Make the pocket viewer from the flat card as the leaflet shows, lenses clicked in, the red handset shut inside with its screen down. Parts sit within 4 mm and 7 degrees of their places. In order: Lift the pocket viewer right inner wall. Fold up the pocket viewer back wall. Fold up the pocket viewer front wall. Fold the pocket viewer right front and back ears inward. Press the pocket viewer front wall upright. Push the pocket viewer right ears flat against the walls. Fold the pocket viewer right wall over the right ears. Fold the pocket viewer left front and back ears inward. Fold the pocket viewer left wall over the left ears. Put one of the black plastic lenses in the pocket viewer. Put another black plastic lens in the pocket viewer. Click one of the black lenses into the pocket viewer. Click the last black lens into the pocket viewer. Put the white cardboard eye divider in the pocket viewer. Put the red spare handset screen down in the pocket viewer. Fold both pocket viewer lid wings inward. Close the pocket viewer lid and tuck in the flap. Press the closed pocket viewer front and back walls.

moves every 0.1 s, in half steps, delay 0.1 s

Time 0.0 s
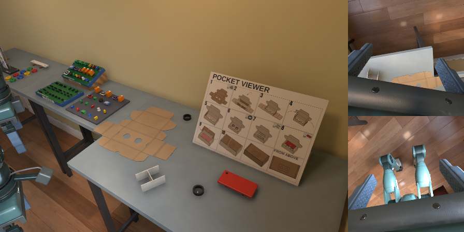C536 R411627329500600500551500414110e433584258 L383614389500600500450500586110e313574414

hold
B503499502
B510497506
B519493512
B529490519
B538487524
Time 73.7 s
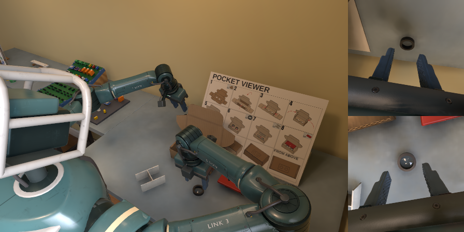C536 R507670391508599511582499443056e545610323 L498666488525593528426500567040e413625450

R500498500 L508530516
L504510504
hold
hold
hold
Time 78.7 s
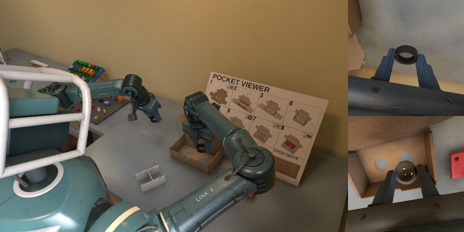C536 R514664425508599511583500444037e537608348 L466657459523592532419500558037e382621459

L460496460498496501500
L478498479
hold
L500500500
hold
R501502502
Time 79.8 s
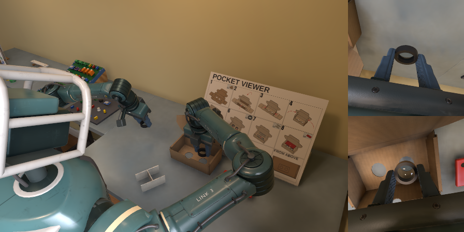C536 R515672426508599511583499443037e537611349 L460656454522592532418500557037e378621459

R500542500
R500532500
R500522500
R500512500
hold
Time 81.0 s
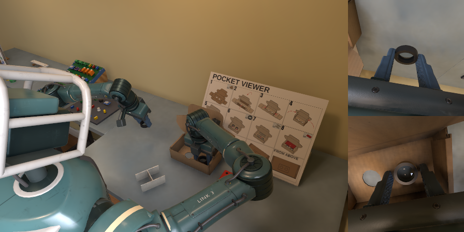C536 R515681426508599511583499444047e538616350 L460656454522592532418500557037e378621459

R502492504e498492501
R505486506e496486504
R506482508
R504484509
R503488505
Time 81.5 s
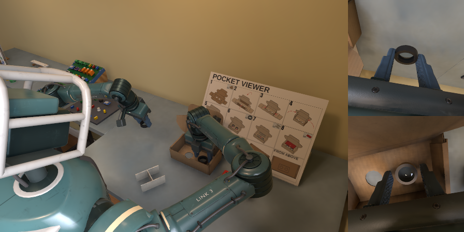C536 R516679427509599511582499443047e537614351 L460656454522592532418500557037e378621459

hold
hold
hold
R500502500500500500477
hold
hold
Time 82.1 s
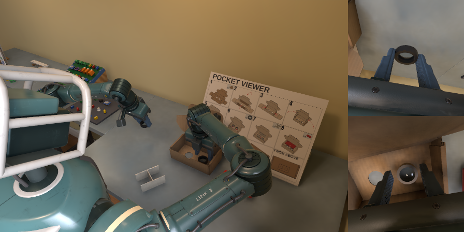C536 R516677428508599512583500444042e537614351 L460656454522592532418500557037e378621459

hold
hold
hold
R500502500
R500506500
R500508500
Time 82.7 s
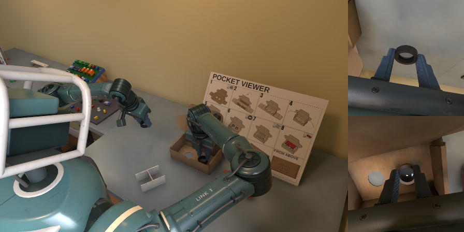C536 R516678428508599512583500444024e537614351 L460656454522592532418500557037e378621459

R500510500
R500508500
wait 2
R500510500
R500518500
R500524500
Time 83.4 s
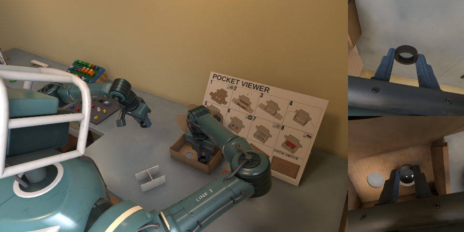C536 R516679428509599512583500444024e537615351 L460656454522592532418500557037e378621459

R500528500
R500528500
hold
R500516500
R500504500
R500502500
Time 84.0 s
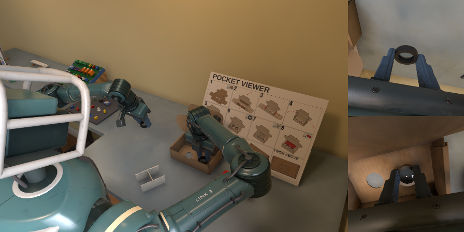C536 R516679428508599512583500444024e537615351 L460656454522592532418500557037e378621459

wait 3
R500500500
R500498500
hold
R500494500 L504500498
R500476500 L521504487
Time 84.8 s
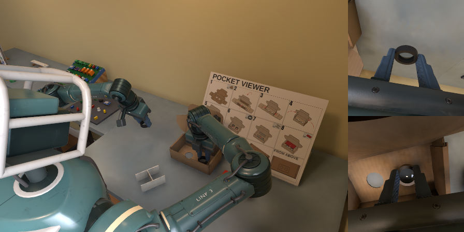C536 R516679428508599511583500444024e537615351 L460656454522592532418500557037e378621459

R500456500 L542510477
R499434498 L568514466
R501424493 L586518457
R516436474 L592520451
R532458453 L594520451
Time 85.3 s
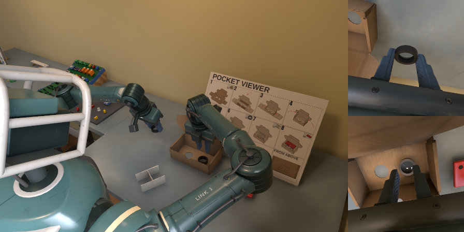C536 R516664427509599512583500444024e537608348 L476659445522592532418500557037e399621456

R553478435 L596520450
R566490426 L593520453
R573496423e526502413 L575516462e572510461
R572494426 L554512473e548508471
R570494426 L529506486e525504483
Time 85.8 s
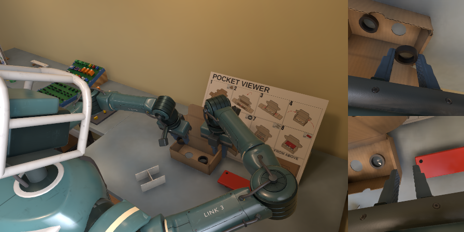C536 R531660411508599512583500444024e543608331 L498664434522592532418500557037e418623448

R569496427e511514423 Le509502496
R557496440
R539496458
R520502477498500501500
R508500494
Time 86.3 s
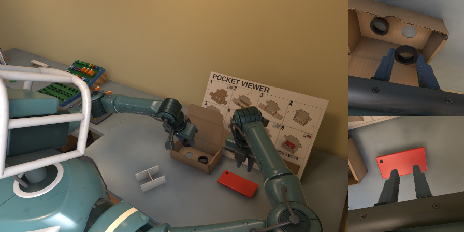C536 R547658393508599512583500444024e546611312 L501665433522592532418500557037e421623446

hold
hold
L503516505500502500500
L505534511500504500500
L505550511
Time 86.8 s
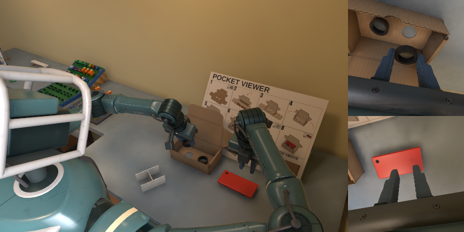C536 R548658393508599511583500444024e546611312 L502666433523592532418500557037e421624446

L503554505
L501550502
L500540500
L500530500
L500522500
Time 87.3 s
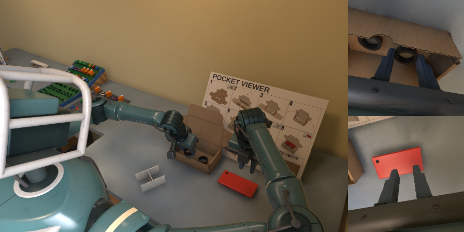C536 R548658393508599511583500444024e546611312 L502678434523592531419500558037e420630446

L500512500
hold
hold
L500500500500500500510
hold
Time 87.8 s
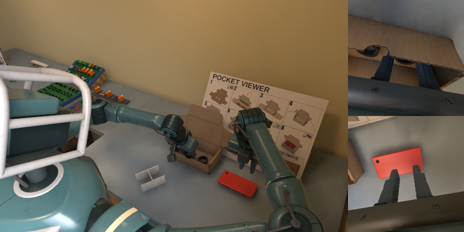C536 R547658393508599511583500444024e546611312 L502681434523592532419500558037e420631446

L500498500
L500498500498500501500
L502492504488500508500
L505488506478500518500
L505484506472500521500
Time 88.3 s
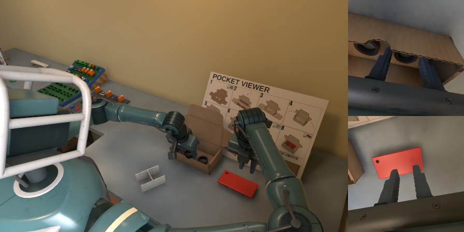C536 R547658393508599511583500444024e546611312 L502680435519595526419500558047e421631446

L504486503473500518500
L502490504483500511500
hold
L500500500
L499502498500500500500
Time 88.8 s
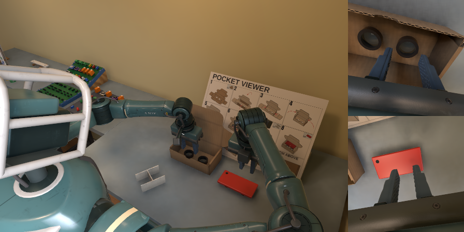C536 R547658393508599511583500444024e546611312 L503678436508599511419500558047e425630443

L500502500500500500478
hold
hold
hold
hold
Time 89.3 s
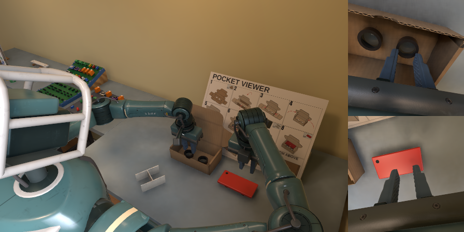C536 R547658393508599511583500444024e546611312 L503678436508599511419500558025e425630443

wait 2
L500504500
L500508500
L500510500
L500508500
L500506500
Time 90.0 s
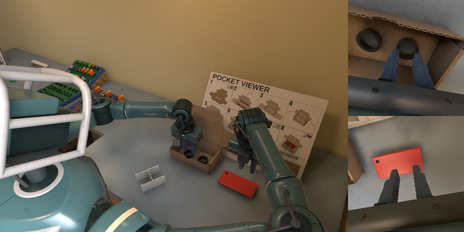C536 R547658393508599511583500444024e546611312 L503680436508599511419500558025e425630443

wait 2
L500510500
L500516500
L500522500
L500528500
L500528500
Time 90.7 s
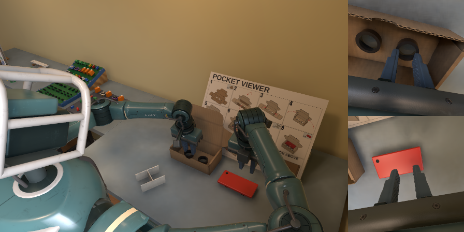C536 R547658393508599511583500444024e546611312 L503680436509599511419500558025e425631443

L500526500
L500514500
L500502500
L500500500
hold
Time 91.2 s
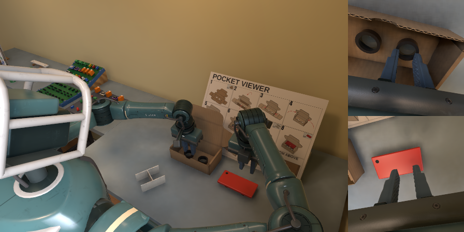C536 R548658393508599511583500444024e546611312 L503680436508599511419500558025e425631443

hold
hold
R496500497500502500515 L500498500
R494498496500504500500 L500496500
R496498497
L500494500
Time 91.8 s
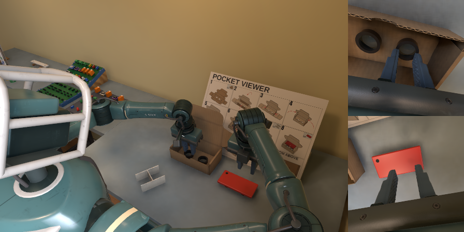C536 R547658393508599511582500442039e546611311 L503679436508599511419500558025e425630443

L500476500
L500452500
L498430496
L493422490500498500500
L478442473500484500500
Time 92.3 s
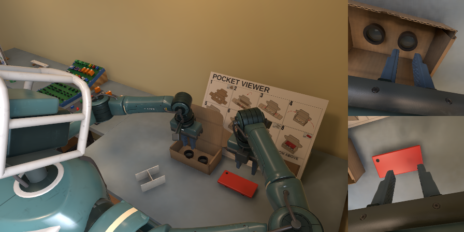C536 R547658393508599511582500442039e546611311 L503668435508599511419500558025e425623443

L460470455500466500500
L443494437498448501500e482492513
L434506426498436501500e479478513
L426512419498430501500e482470509
L425512417498428501500e487470505
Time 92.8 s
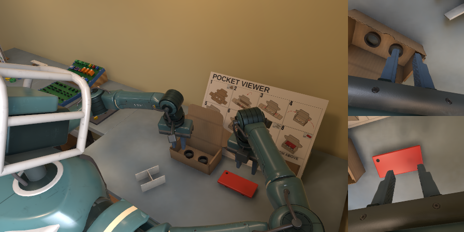C536 R547658393508599511582500442039e546611311 L489663420503599514402501520025e420618446

L425510417498426501500e493466499
L426512419498428501500e498476496
L439510432498442501500
L457508450498458501500
L478504473498476501500
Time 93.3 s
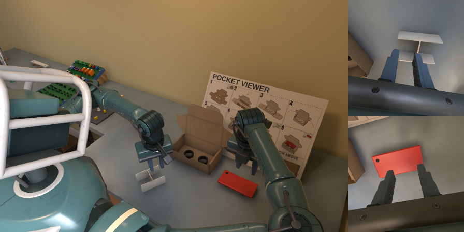C536 R547658393508599511582500442039e546611311 L471665400495599513408501461025e420613445

L493502490
hold
hold
hold
L500500500500500500493
hold
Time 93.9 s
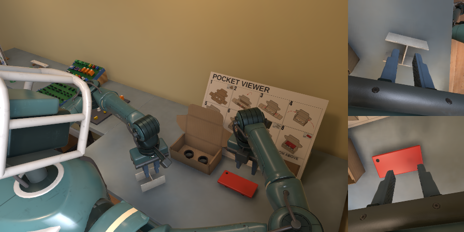C536 R547658393508599511582500442039e546611311 L469666398494599512411500455025e420613445

hold
hold
L498502501
L494514510
L488524520500502500500
L487530522498504501500
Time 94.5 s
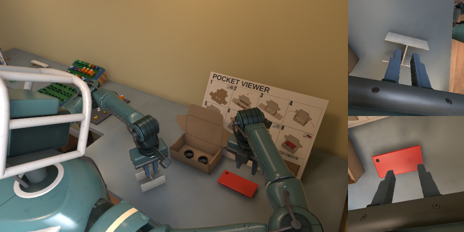C536 R547658393508599511582500442039e546611311 L468668400494599512411500455018e418614447

L488530520
L491530513
L496528506
L499526503
L499524503
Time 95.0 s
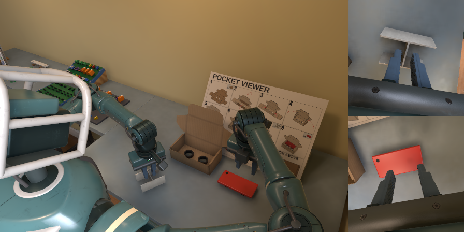C536 R547658393508599511582500442039e546611311 L466675403494599512410500457018e415618449

L499514503
hold
hold
L500500500502500499495
hold
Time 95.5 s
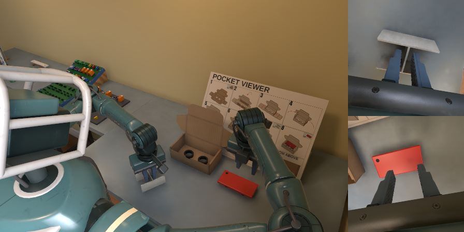C536 R547658393508599511582500442039e546611311 L466678404494599512410500457018e415620449

L500500500500500500495
hold
L500500500500500500497
hold
L499500498500500500497
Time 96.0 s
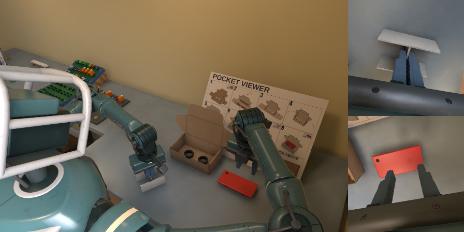C536 R547658393508599511582500442039e546611311 L466678404494599512410500457003e415620449

hold
L500500500
L500500500500500500504
hold
hold
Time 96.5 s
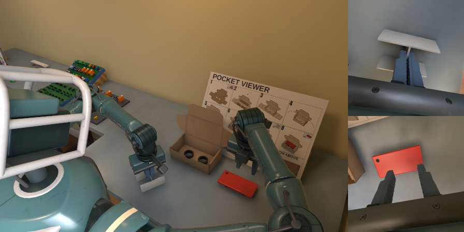C536 R547658393508599511582500442039e546611311 L466678403494599512410500456002e415620449

L500496500
L500480500
L503462501
L509448504500502500500
L519444511500508500500
L539450525500528500500
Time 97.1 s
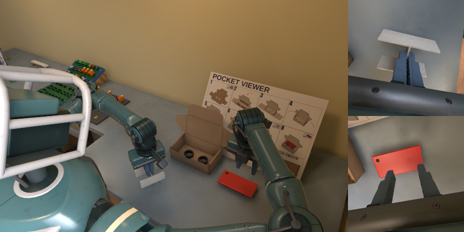C536 R547658393508599511582500442039e546611311 L467669404495599512409500458002e415615448

L559458537500550500500
L574466545500560500500
L582474548502562499500
L585484549502564499500
L586492551502566499500
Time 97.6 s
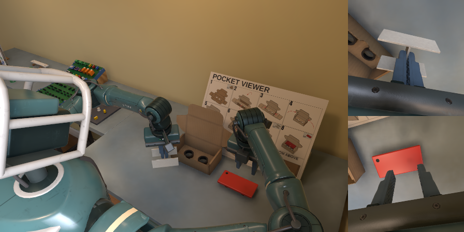C536 R547658393508599511582500442039e546611311 L485660415500599513400500504002e421612444

L587500553502564499500
L583504550501562497500
L567508540501552497500
L549508527501536497500
L527506513502520499500
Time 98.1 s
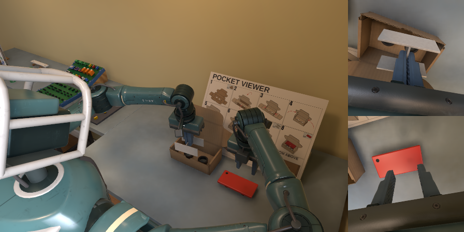C536 R547658393508599511582500442039e546611311 L505660427507599511416500554002e429614438

L509502504
hold
hold
hold
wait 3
L502518504
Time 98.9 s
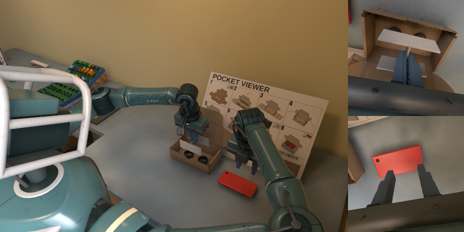C536 R547658393508599511582500442039e546611311 L508660428508599511419500558002e430615437

L505536506
L506550508
L504554504500498500500
L501550502
L500542500
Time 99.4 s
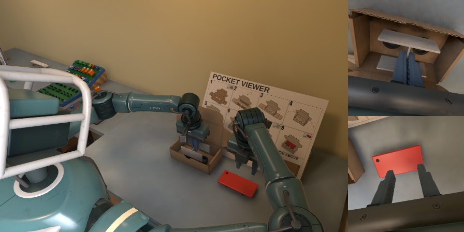C536 R547658393508599511582500442039e546611311 L509671429508599511418500558002e430619438

L500530500
L500522500
L500512500
hold
hold
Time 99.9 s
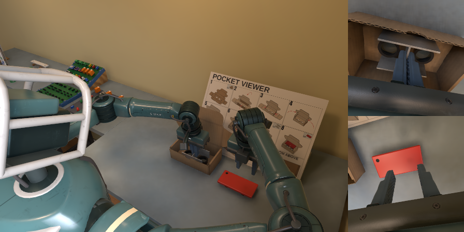C536 R547658393508599511582500442039e546611311 L508677429508599511418500558002e430623438

R496504502501520502540 L500498500500500500540
R493508504499540503540 L500496500500500500540
R489512505498554505540 L500496500500500500540
R489512505498562505535 L500494500500500500540
R489512505499566507500e499494516 L500476500500500500540
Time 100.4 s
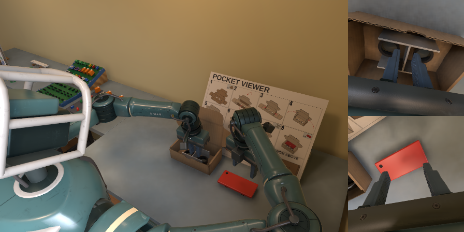C536 R545660394508599508560501420063e546611313 L508677429508599511418500558026e430623438

R490512507501566506500e498492519 L499452498500500500539
R488512508500566504500e498494519 L491432496
R486514507498564505500e498498519 L480426496
R487514506499564507500e499500516 L450448516
R487512506499566507500e499500516 L422476537
